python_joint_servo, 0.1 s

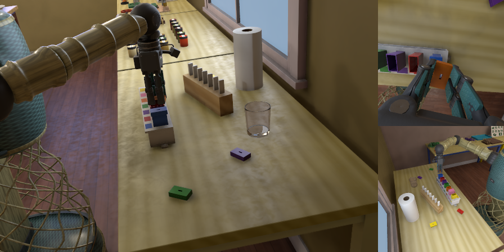R joints 108 58 84 112 102 96 -122, 673 -278 161, 0 -1 -100, -6 -100 1, 30. Torso joints 553. Camera 802 -1383 604, -3 89 -45, 99 -2 -11
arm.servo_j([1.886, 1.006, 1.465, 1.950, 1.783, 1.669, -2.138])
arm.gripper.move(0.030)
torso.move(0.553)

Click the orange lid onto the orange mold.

arm.servo_j([1.897, 0.936, 1.470, 1.971, 1.810, 1.651, -2.096])
arm.gripper.move(0.021)
